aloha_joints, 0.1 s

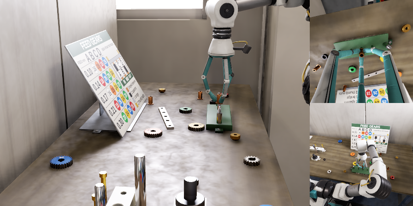R joints 27 133 -2 119 -48 79 149, 404 -330 967, 0 0 -100, 64 77 0, 12, tips 0 -11 199, 11 6 200, -11 7 199. Torso joints 157. Base. Camera 429 957 1324, 14 -95 -28, -99 -15 -1
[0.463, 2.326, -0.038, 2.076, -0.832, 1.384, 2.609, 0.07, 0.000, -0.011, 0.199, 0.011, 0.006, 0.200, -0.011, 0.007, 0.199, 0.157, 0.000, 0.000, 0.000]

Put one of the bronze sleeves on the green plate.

[0.461, 2.324, -0.041, 2.080, -0.837, 1.378, 2.610, 0.00, 0.000, -0.004, 0.197, 0.001, 0.001, 0.196, 0.000, 0.001, 0.195, 0.157, 0.000, 0.000, 0.000]
